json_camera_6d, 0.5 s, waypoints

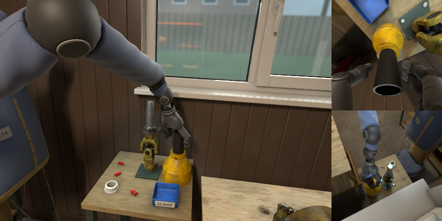R 64 145 963, 27 77 57, -68 -26 68, 71, tips 0 -47 176, 15 48 178, -15 46 178. Base. Camera 1340, 4 -95 -31
{"arm": {"position": [0.064, 0.145, 0.963], "rotation": [-0.677, 0.577, -0.457, -0.683, -0.260, 0.683], "gripper": 0.071, "thumb": [0.000, -0.047, 0.176], "index": [0.015, 0.048, 0.178], "middle": [-0.015, 0.046, 0.178]}, "base": [0.000, 0.000, 0.000]}

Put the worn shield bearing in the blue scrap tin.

{"arm": {"position": [0.065, 0.145, 0.962], "rotation": [-0.677, 0.576, -0.457, -0.682, -0.260, 0.683], "gripper": 0.077, "thumb": [0.000, -0.050, 0.176], "index": [0.015, 0.048, 0.178], "middle": [-0.015, 0.049, 0.178]}, "base": [0.000, 0.000, 0.001]}
